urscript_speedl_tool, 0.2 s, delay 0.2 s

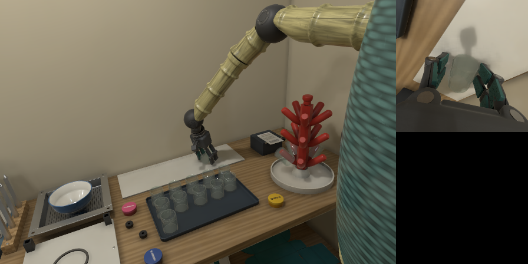R -14 634 1078, 19 96 21, -75 0 66, 66. Camera 673, -4 42 91, 100 9 0

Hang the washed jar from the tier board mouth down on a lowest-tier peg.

speedl(in_tool([0.002, -0.002, -0.003, 0.00, 0.00, 0.00]), a=5)
rq_move(105)
